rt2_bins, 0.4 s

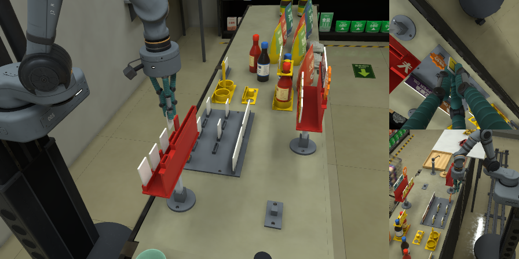R 443 117 166, 1 0 -100, -100 -1 -1, 8. Base. Camera 763 -552 649, -28 75 -60, 95 29 -9

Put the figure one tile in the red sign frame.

0 132 72 174 128 128 127 254 128 128 128
